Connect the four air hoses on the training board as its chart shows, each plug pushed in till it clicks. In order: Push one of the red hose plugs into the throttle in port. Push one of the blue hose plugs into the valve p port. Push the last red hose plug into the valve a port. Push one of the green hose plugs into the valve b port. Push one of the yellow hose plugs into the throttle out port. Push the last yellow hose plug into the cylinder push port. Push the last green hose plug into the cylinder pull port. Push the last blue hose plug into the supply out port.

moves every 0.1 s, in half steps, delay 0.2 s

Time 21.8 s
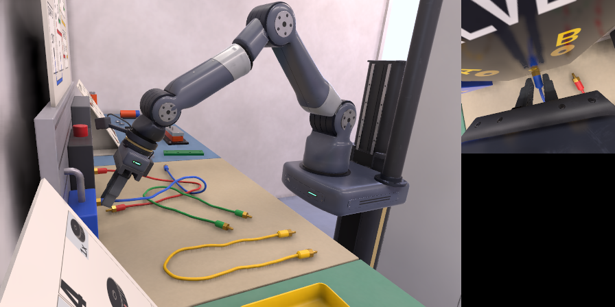C515 R438570392455587479457500590025e522471443

R515464567500462500500
R508472578500452500500
R501484582500450500500
R496504578500450500500
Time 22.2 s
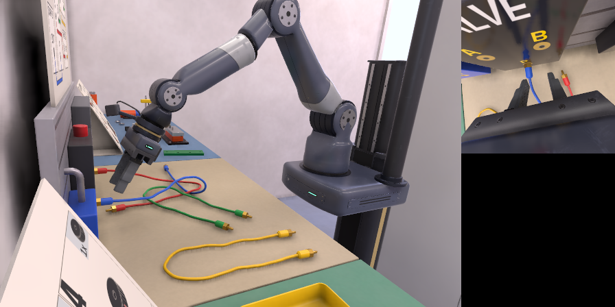C515 R441564401459587472444500583039e525463451

R493522570500452500500
R491534548500470500500
R492538520500488500500
R497524503
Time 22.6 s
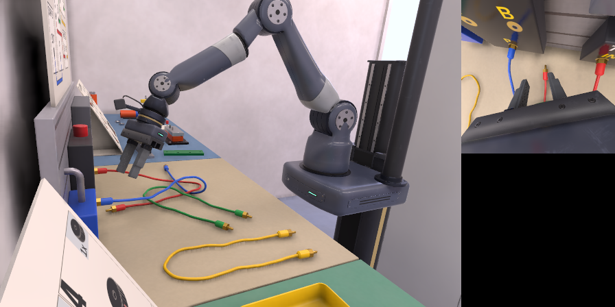C515 R440564418472586459418500557039e521462463

hold
hold
R499514496500502500500
R494532489
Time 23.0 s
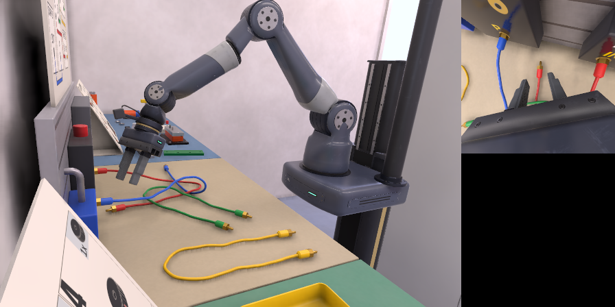C515 R439569420474586457415500553039e517466464

R491550482500504500500
R490558478
R491552482
R494540489501502502500
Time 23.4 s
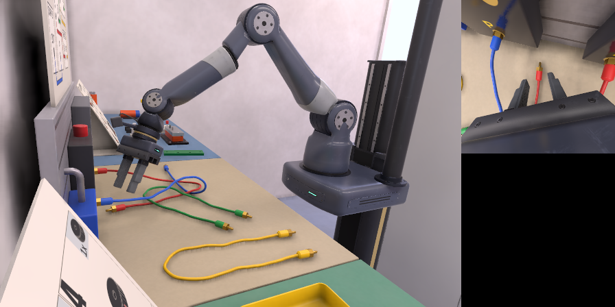C515 R437576418473587458416501554039e514470462

R497524497
R500512500
R501504502
hold
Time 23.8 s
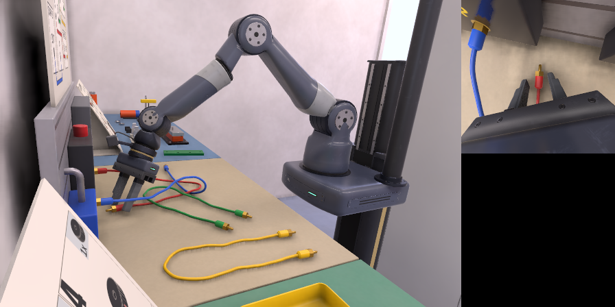C515 R436586415472587458417500555039e510476459

hold
R503500501500500500461
hold
hold
hold
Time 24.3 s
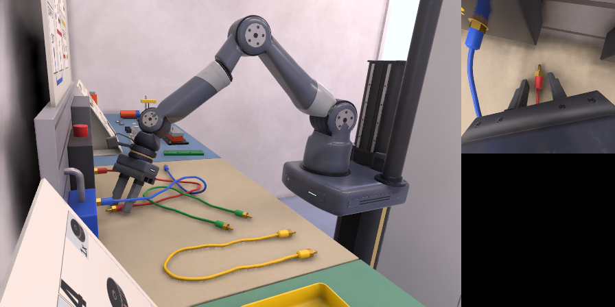C515 R436586415472586458417500555037e510476459

hold
hold
R503498501
R505480502
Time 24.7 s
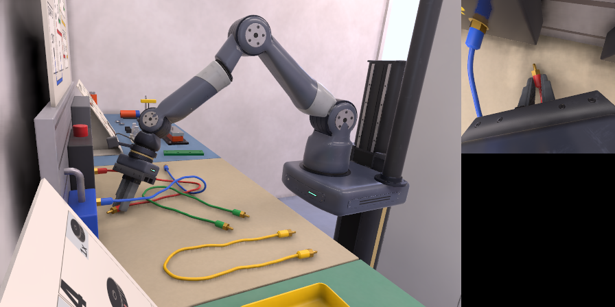C515 R436586415472586458417500555014e510476459

R511456500500504500500
R523430492500516500500
R533418480500528500500
R539414465500534500500
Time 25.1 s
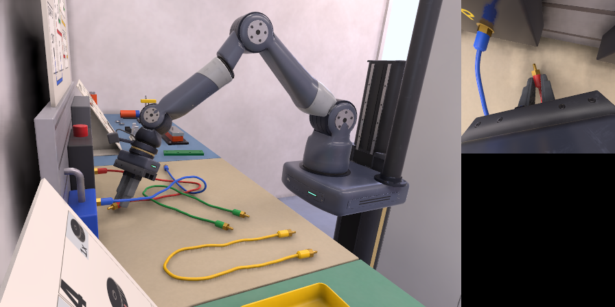C515 R436582415471586458417500556014e512473459

R542416451500536500500
R541424441500536500500
R538432434500536500500
R530442424499536498500
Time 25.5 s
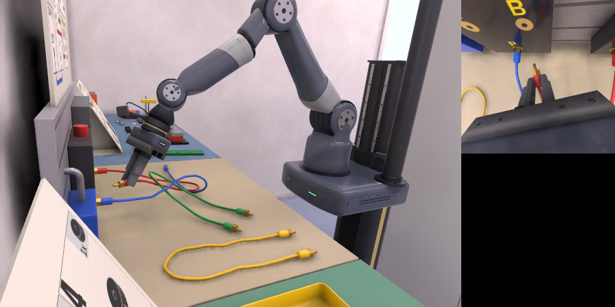C515 R444564408463586466433500574014e526460456

R517454422497532499500
R497478437498520501500
R484496459500508500500
R485504482
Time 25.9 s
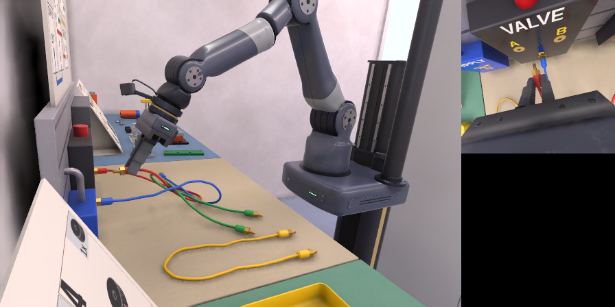C515 R451552392456587477454500589014e535457449

R494500496
R501498502498500501500
hold
hold
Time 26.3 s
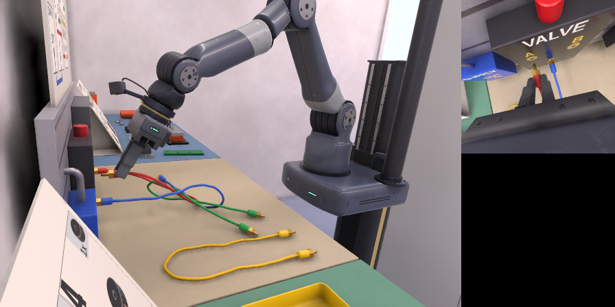C515 R448552386455587478457500590014e533460445

hold
R496498499
R488498496
R483498495
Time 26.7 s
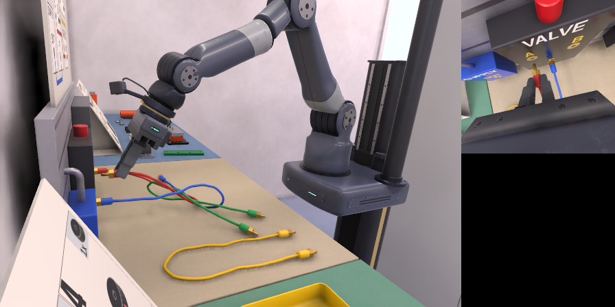C515 R448552386455587478457500590014e533460445

R483498493
R483498493499502503500
R481498494
R478498491
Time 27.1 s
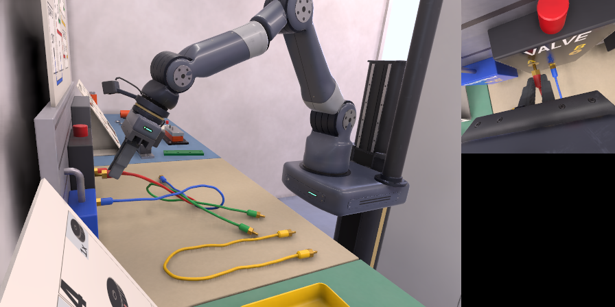C515 R445552384455587478456500590014e531463444

R476498492497500503500
R471498489
R476498492
R481498494498500505500
